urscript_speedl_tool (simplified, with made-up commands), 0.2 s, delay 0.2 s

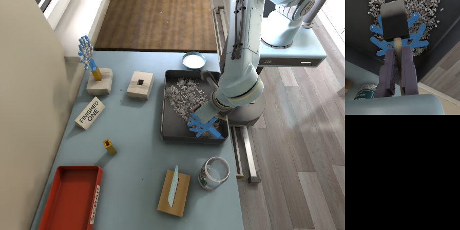R 128 525 329, -18 96 22, 76 0 65, 9. Base. Camera 614, 1 86 51, 100 -1 0

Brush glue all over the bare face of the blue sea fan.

speedl(in_tool([-0.005, -0.001, 0.031, 0.00, -0.03, 0.01]), a=5)
rq_move(255)
set_base([0.000, 0.000, 0.00])
